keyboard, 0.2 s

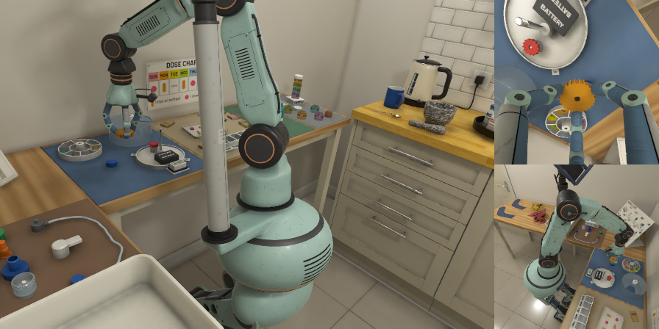R -335 469 1045, -1 100 0, -56 -1 -83, 44, tips 0 -30 146, 27 16 146, -26 15 146. Base. Camera 582, 4 47 88, 100 -10 0

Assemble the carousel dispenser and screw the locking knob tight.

> d42 r18 w22 q2 x15
